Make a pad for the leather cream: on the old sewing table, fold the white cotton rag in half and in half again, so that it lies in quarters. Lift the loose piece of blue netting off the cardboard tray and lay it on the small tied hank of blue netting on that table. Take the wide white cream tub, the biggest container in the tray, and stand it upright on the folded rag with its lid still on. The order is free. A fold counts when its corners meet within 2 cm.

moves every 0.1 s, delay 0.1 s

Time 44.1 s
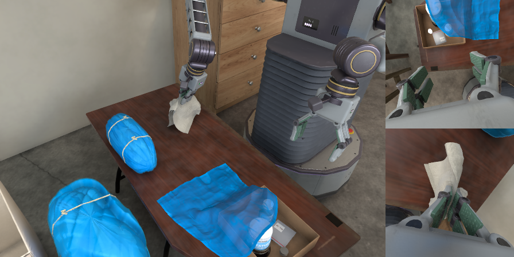C539 R494648482472592526432462563004e512561563 L582621383485598486431500572092e690548395

R496491505
R499496503501500501500
hold
hold
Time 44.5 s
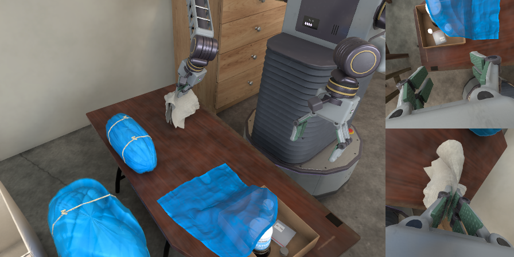C539 R492643484466589532435454560004e513558561 L582621383485598486431500572092e690548395

hold
hold
hold
hold
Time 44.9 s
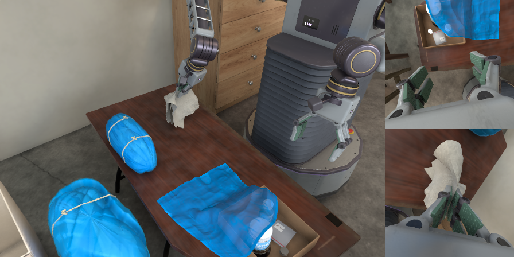C539 R492643484466589532435454560004e513558561 L582621383485598486431500572092e690548395

hold
hold
hold
hold
